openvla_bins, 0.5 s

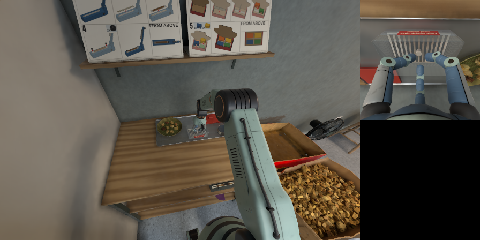R 132 66 918, -3 61 79, -94 -28 18, 23, tips 0 -18 146, 18 10 146, -17 10 146. Base. Camera 747, 0 -72 -70

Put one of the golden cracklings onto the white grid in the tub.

54 105 125 110 111 105 57 128 127 129 126 128 128 128 127 129 128 128 128
